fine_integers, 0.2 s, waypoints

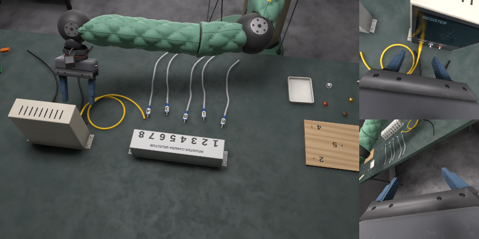R 595 -56 212, 38 69 -61, 71 -64 -29, 110. L 1015 416 87, 38 44 -81, 76 -65 0, 70. Camera 1038 1067 901, -25 -45 -86, -85 52 -3
59539,-5606,21167,-22498,-8139,-8766,11000,101532,41606,8747,-25157,-11619,-8059,7000

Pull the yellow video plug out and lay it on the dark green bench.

59540,-5631,21161,-22490,-8136,-8779,11000,102177,42111,7859,-25153,-11618,-8060,3000
